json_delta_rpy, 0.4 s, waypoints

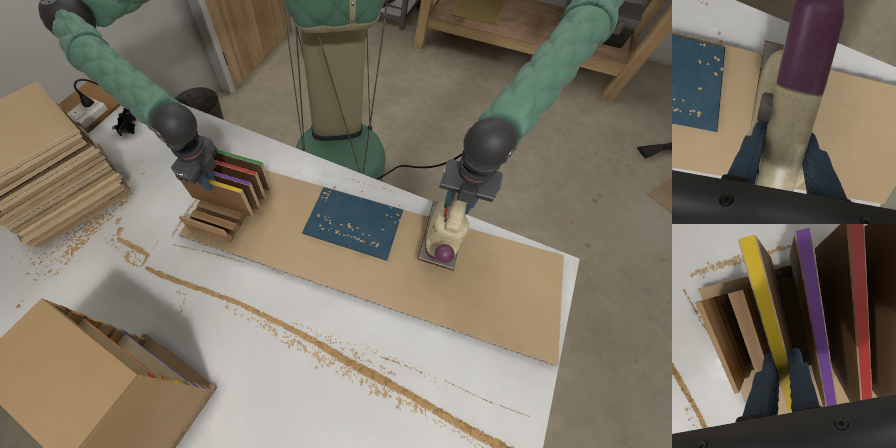R 740 -388 946, 0 0 -100, -91 42 0, 11. L 897 220 990, 0 0 -100, 42 91 0, 34. Base. Camera 1306 -76 1669, -49 1 -87, 8 100 -3

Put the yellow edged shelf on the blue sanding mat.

{"right": {"position": {"x": 0.7, "y": 9.9, "z": 106.9}, "rotation": {"roll": -2.7, "pitch": -5.3, "yaw": 0.1}, "grip": 0.00}, "left": {"position": {"x": -0.6, "y": 0.4, "z": 5.5}, "rotation": {"roll": 0.0, "pitch": 0.0, "yaw": -0.1}, "grip": 0.22}, "base": {"forward": 0.0, "left": 0.1, "turn_left": 0.0}}
